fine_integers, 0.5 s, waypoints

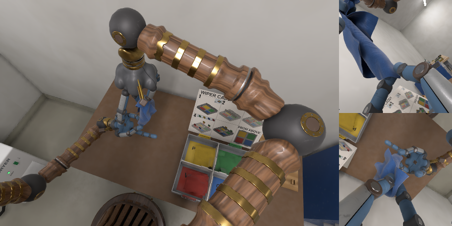R 558 -52 545, -4 3 -100, 20 98 3, 0, tips 0 -11 183, 116 0 177, -2 8 183, -116 0 177. L 549 -24 326, 0 -85 52, -100 -1 -1, 0, tips 0 8 179, 115 0 177, -1 -7 178, -116 0 177. Base. Camera 257 -259 1090, 45 15 -88, 31 -95 0
55770,-5247,54530,-3041,-30878,-469,0,0,-1067,18305,11592,-42,17688,-159,839,18298,-11579,-1,17701,54863,-2399,32594,7922,-7980,14307,0,0,819,17897,11534,-5,17706,-51,-741,17839,-11566,-2,17687,0,0,0

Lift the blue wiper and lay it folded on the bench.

55769,-7564,55031,-4195,-29905,-1769,0,0,2842,15623,11583,-41,17695,-9,-4160,14353,-11569,-1,17643,54815,-2029,33794,9070,-9119,13713,14,0,-2106,15746,11531,-5,17749,48,3265,14436,-11557,-2,17694,-5,-14,-1
